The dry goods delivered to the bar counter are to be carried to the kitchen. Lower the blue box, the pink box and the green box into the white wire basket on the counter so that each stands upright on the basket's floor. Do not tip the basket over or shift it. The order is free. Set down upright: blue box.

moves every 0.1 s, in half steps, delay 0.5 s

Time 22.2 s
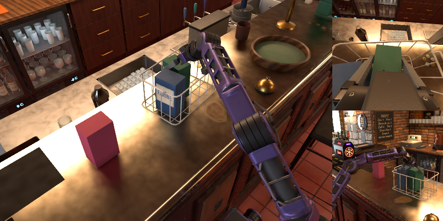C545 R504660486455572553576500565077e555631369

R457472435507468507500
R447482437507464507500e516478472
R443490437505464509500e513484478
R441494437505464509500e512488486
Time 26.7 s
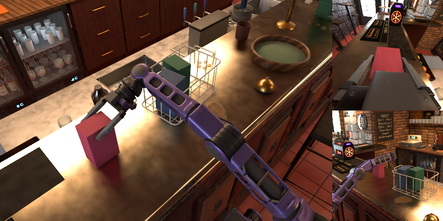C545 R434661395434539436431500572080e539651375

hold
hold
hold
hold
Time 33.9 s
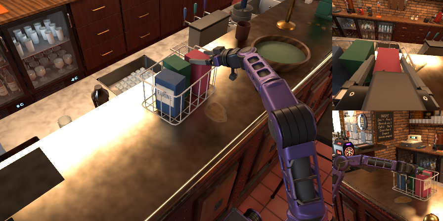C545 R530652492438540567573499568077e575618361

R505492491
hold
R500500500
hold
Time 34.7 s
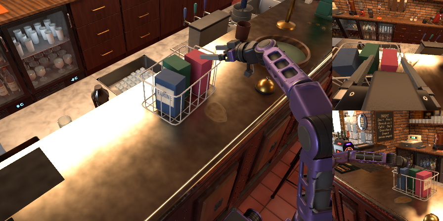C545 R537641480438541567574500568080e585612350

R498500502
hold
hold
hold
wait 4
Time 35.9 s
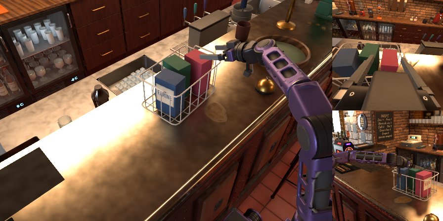C545 R537641480438541567574500568080e584613350

hold
hold
hold
hold
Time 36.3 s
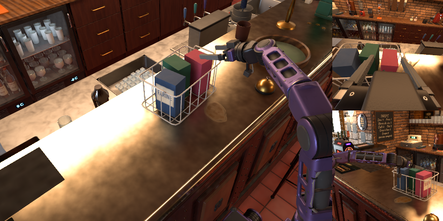C545 R537641480438541567574500568080e584613350

done
